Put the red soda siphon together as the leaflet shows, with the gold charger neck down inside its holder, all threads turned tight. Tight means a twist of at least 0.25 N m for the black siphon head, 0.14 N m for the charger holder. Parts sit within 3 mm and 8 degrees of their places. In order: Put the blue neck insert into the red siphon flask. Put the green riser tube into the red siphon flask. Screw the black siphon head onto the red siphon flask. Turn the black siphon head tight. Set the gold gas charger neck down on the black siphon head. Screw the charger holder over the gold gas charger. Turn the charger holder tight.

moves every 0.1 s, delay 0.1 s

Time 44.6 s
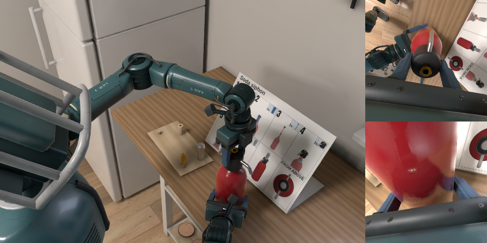C542 R535752445525531592596500473091e499717325 L535707440500600500575500566056e469656478

hold
hold
L499501500499514500500
L500501500499531500500
L500502500499546500500
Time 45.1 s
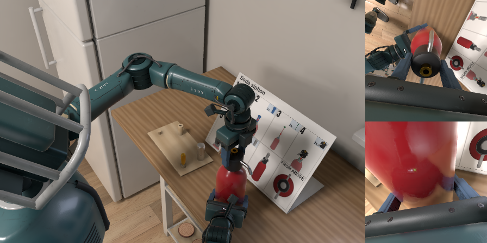C542 R535752445525531592596500473091e499717325 L535707440501600500583499555056e469656478

L500502499500555500500
L499502500500560500500e500500500
L500502500499561500500
L500502500499561500500
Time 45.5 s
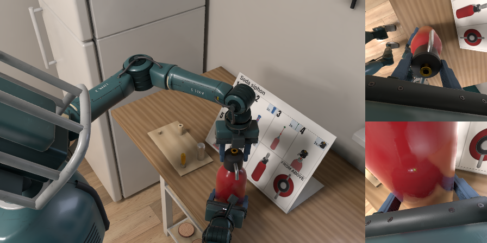C542 R535752445525531592596500473091e499717325 L535707440500600500598500478056e469656478

L500502500499560500500
L499502500500561500500
L499502500499561499500
L499502500499561499500
